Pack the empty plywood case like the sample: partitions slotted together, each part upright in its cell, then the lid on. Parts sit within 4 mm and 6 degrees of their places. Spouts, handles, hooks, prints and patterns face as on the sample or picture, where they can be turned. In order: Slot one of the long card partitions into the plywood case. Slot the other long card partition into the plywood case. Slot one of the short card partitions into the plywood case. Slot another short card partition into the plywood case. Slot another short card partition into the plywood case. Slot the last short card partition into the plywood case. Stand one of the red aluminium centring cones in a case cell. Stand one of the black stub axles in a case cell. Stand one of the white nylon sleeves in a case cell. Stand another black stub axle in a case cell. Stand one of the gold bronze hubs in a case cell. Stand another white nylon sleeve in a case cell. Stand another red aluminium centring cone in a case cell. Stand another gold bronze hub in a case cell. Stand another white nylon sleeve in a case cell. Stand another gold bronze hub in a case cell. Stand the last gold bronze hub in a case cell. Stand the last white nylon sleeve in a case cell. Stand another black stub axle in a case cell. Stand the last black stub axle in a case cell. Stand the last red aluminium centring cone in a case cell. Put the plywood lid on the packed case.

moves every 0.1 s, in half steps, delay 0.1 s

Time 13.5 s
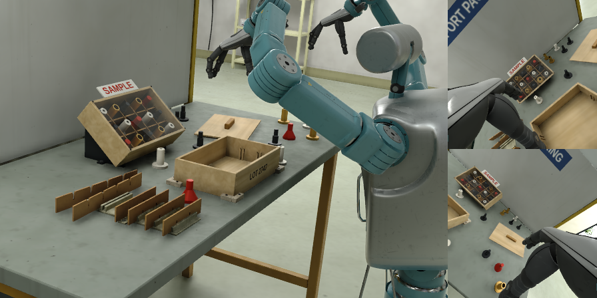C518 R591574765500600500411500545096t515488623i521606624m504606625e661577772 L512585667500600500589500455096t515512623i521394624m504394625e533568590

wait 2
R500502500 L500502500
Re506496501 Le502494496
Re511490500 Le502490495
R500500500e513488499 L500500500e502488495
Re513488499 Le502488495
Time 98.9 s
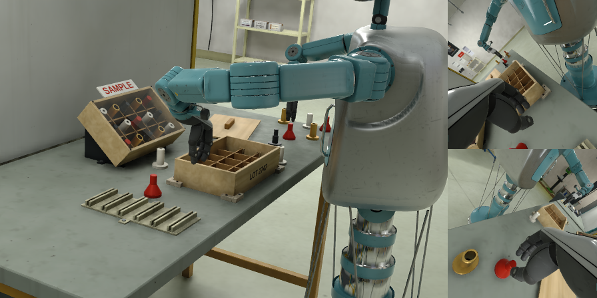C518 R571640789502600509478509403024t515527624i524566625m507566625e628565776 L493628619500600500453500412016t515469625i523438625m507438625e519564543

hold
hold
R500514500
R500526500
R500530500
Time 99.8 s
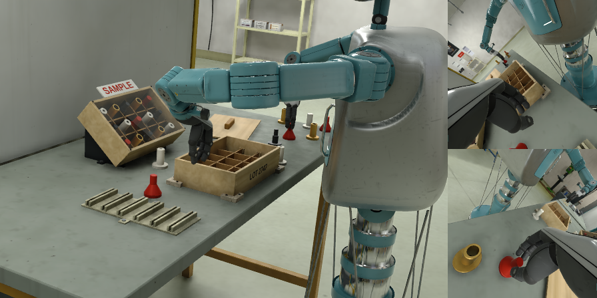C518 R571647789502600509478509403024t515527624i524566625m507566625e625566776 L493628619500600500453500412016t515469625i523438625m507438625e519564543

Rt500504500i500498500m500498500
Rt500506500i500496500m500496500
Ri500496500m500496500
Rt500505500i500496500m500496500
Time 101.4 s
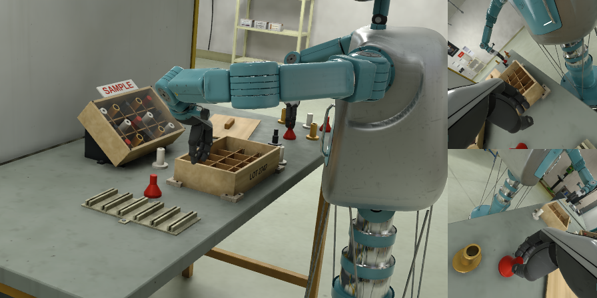C518 R571645789502600509478509403013t515534624i524561625m507561625e626566776 L493628619500600500453500412016t515469625i523438625m507438625e519564543

R483460475500494500500
R469448456498492499500i499496499
R459440440498490499500t501508498
R451444428500486500500i499495499
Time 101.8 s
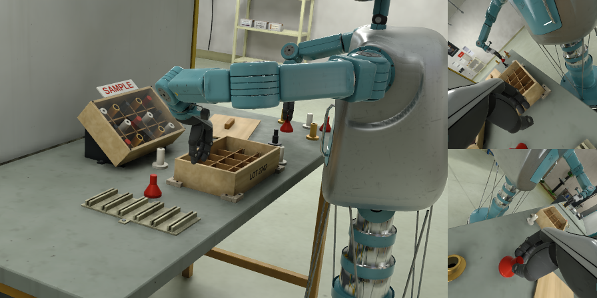C518 R565635780502600508483508402012t515534624i524562625m506561625e626564776 L493628619500600500453500412016t515469625i523438625m507438625e519564543

R446456419500484500500
R440470414500484500500e453480503
R439484411498484499500e436480500
R439488411497482501500e434482497
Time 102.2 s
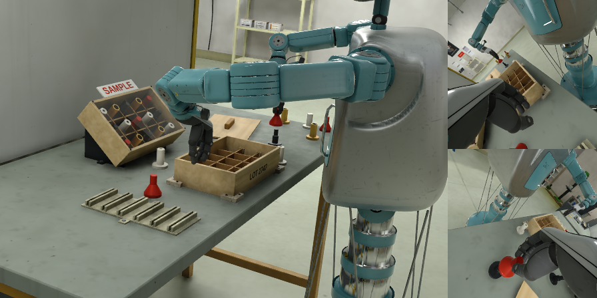C518 R552628762501600509495509401012t515534624i524561625m506561625e616561776 L493628619500600500453500412016t515469625i523438625m507438625e519564543

R440492410499482502500
R440490410499484502500
R440490410500484500500
R439490411500484500500e415486475
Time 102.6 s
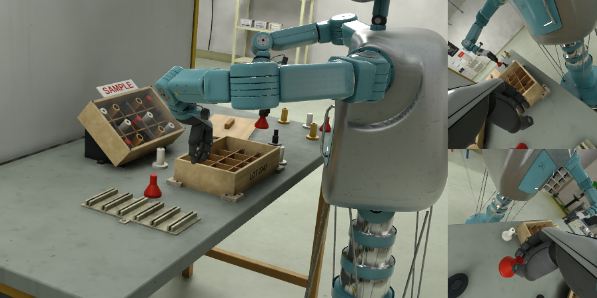C518 R538626742500600509508509401012t515534624i524561625m506561625e600558774 L493628619500600500453500412016t515469625i523438625m507438625e519564543

R439492411497482501500e414484468
R439492411497482501500
R441494412500484500500
R443494416500486500500
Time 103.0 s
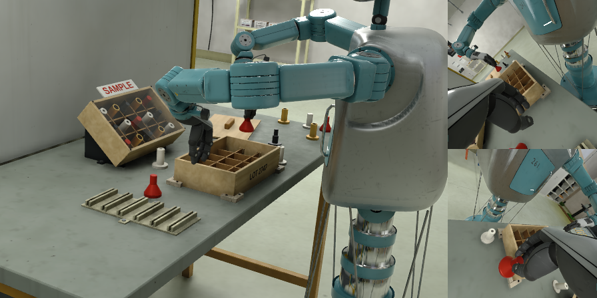C518 R525624723499600508521508403012t515534624i524561625m506561625e580556765 L493628619500600500453500412016t515469625i523438625m507438625e519564543

R450498425499486502500e430500451
R463502446499490502500e448496459
R476502465499494502500e467500472
R489502484499496502500t500507498e485506489
